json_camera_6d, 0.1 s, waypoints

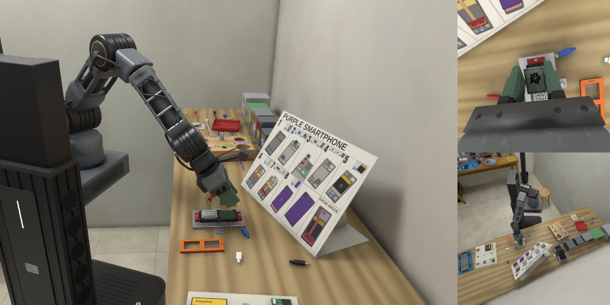R 5 119 961, 54 74 40, 11 40 -91, 33. Base. Camera 1414, 5 -92 -39
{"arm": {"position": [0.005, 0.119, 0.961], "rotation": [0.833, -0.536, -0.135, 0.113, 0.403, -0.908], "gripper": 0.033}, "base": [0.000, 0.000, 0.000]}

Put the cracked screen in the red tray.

{"arm": {"position": [0.006, 0.089, 0.980], "rotation": [0.838, -0.529, -0.130, 0.113, 0.403, -0.908], "gripper": 0.027}, "base": [0.000, 0.000, 0.001]}
